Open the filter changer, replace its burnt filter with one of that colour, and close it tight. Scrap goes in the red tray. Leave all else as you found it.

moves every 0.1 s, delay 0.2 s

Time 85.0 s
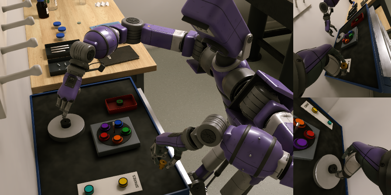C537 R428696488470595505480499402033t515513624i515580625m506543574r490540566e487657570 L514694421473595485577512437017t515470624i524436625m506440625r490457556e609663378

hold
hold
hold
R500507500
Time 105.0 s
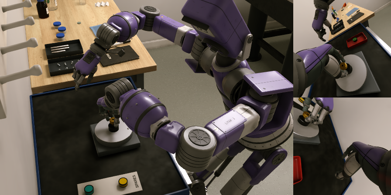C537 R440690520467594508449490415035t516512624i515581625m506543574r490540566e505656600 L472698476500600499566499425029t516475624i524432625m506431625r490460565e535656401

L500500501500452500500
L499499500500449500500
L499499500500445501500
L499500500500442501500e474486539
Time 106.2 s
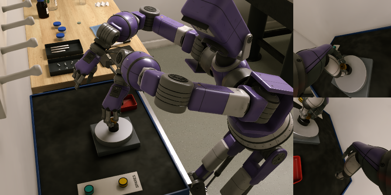C537 R440690520467594509449490415035t516512624i515581625m506543574r490540566e505657600 L472698476500600500546500589022t515472624i524436625m506435625r490460566e521637434

L500500499500550500500t500485495i499506498m500507497r500500497
L500500499500556500500t500484495i499506498r500500497
L500500499500557500500t499484495e524511453
L500500499500557500500r500499497
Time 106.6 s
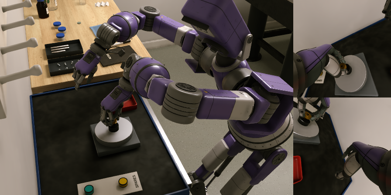C537 R440690520467594508449490415035t516512624i515581625m506543574r490540566e505657600 L472698476500600500586500551019t517470624i523437625m506437625r490459562e525638423

L499500499500556500500r500499497
L499500499500552500500e517518473
L499500499501548500500t498485496r500499497
L499500499501547500500
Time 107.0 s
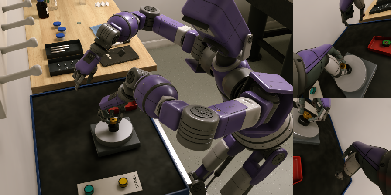C537 R440690520467594508449490415035t516512624i515581625m506543574r490540566e505657600 L472698476501600499596499472018t517470624i523437624m506437624r490458558e534644406

L498499499501546501500
L498500499501547501500e487542505
L498500499500551500500
L498500499501553500500t498489497i499504499m500504499r500499500
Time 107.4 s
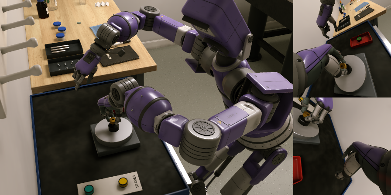C537 R440690520467594509449490415035t516512624i515581625m506543574r490540566e505656600 L472698476500600499557499418019t517470624i523437624m506437624r490458556e535652401

L498500500501545500500t499497500i500502500m500501500r500499500
L498500501501530500500t500501500i500499500m500499500r500501500
L499500501500515500500t500502500r500501500
L500500500500505500500i500498500m500498500
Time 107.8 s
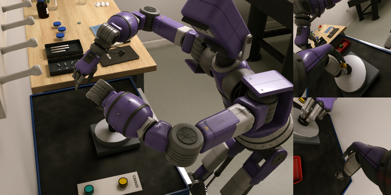C537 R440690520467594509449490415035t516512624i515581625m506543574r490540566e505657600 L472698476500600500494500400020t517471625i524436625m506436625r490457556e527664410

Lt499501500i500498500m500498500
Lm500498500
L499500500500498500500i500500499
L499500500500489500500i500501500
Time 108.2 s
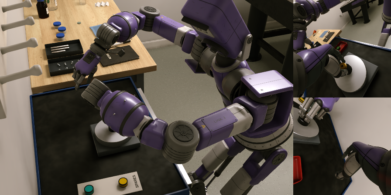C537 R440690520467594509449490415035t516512624i515581625m506543574r490540566e505657600 L472698476500600500486500401024t517473625i524434625m506434625r490458556e525664413

L500500500500477500500
L501500500500462500500
L500500500500452501500t500501500r500500501e523485473
L500500500500449501500i500499500m500499500r500501503
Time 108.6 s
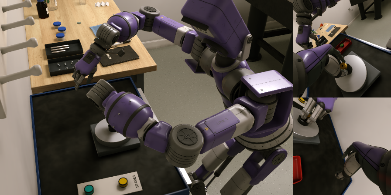C537 R440690520467594509449490415035t516512624i515581625m506543574r490540566e505657600 L472698476500600499510499400025t516474625i524435625m506433625r490458556e527664410

L501499500501451500500
L501500501501453500500r500501503
L500500501501452500500t499500499i500499500r500501504e498489504
L500500501501449500500t499500500i500498501r500501505
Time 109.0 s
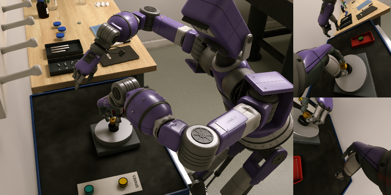C537 R440690520467594509449490415035t516512624i515581625m506543574r490540566e505657600 L472698475500600499573499432026t516474625i524434625m506433625r490459559e535657401

L499499500500447500500m501499501r500500505
L499499500500444500500
L499500501500443500500r500500502e474485540
L499500500499443500500t499495500i500505500m500504500e474485546
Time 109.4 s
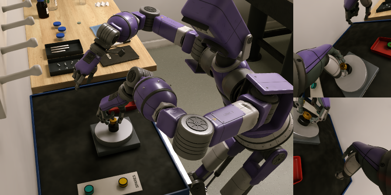C537 R440690520467594509449490415035t516512624i515581625m506543574r490540566e505657600 L472698476500600500600500501028t516475625i524432626m506432625r490460564e532652406

Re500498500 L500500500499443500500t499494500i500506500m500506500e479477551
L501501501499448500500t500499500i500506500e487469550
L500500500499460500500t501496499i500502499m500501499e493474541
L500498500500476500500t501490497i499504498m499503498r500500499
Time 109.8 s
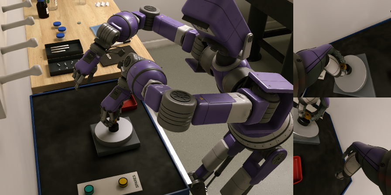C537 R440690520467594509449490415035t516512624i515581625m506543574r490540566e505656600 L472698476500600501568500574022t514472625i524436626m507435626r490460566e522645424

L500499500500501499500t502483495i499506498m499507497r500500497
L500499499500523499500t502482495i499507498m499509497e508494484
L500500499500541500500t501483495r500500497
L500500499500552500500i499507498r500500497
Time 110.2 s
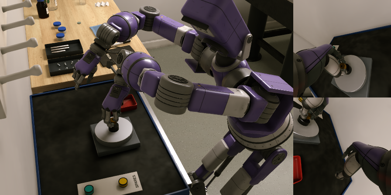C537 R440690520467594509449490415035t516512624i515581625m506543574r490540566e505657600 L472698476500600500551500586019t516470624i524438625m506436625r490460564e521638434

L500500499500557500500t499483495
L500500499500557500500r500499497
L500500499500557500500
L500500499501557500500r500499497e522519464
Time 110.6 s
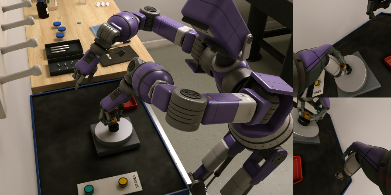C537 R440690520467594508449490415035t516512624i515581625m506543574r490540566e505657600 L472698476500600500596500528018t516470624i524438625m505437625r490460560e528639418

L499500498501551501500
L499500499501547501500
L498500499501547500500t498483495r500499499
L498500499501546500500e494530499
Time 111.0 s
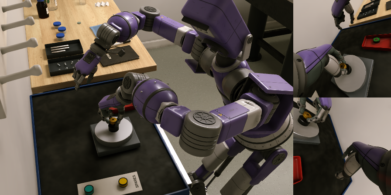C537 R440690520467594508449490415035t516512624i515581625m506543574r490540566e505657600 L472698476500600499588499453018t516470624i524438625m505436625r490459557e535646403

L498500499500547501500e486540508
L498500499500552501500
L498500500501551500500t498489497i499504499m500504498
L498500500501541500500t500498500i500501500m500501500
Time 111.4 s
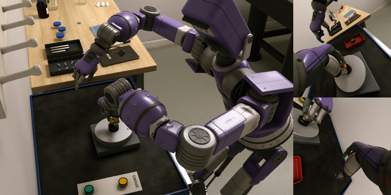C537 R440690520467594509449490415035t516512624i515581625m506543574r490540566e505656600 L472698476500600499539499408018t516470624i524438625m505436625r490458557e533659402

L498500500501528500500t500501500i500499500m500499500
L498500501501514500500t499502500i500499500m500498500
Li500498500m500498500
Lt499502500i500498500m500497500
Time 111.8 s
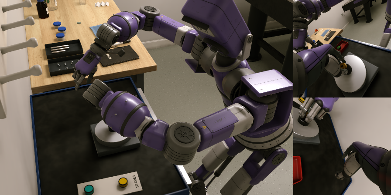C537 R440690520467594509449490415035t516512624i515581625m506543574r490540566e505657600 L472698476500600500487500401022t517473625i524436625m505435625r490458556e525665413

Lt500503500i500497500
Lm500498500
Lt500501500i500498500r500501503
L500500500499497500500r500501505
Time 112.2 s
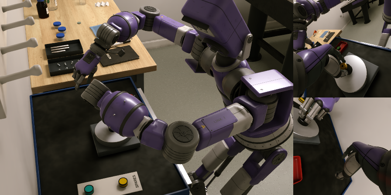C537 R440690520467594509449490415035t516512624i515581625m506543574r490540566e505657600 L472698476500600501486501401027t516475625i524434625m505433625r490458556e525665413

L500500499499487500500i499499500m501499500r500502506
L500500499500474500500r500501506
L500500499500459501500e520492473
L500500500500451501500i500499500r500500503
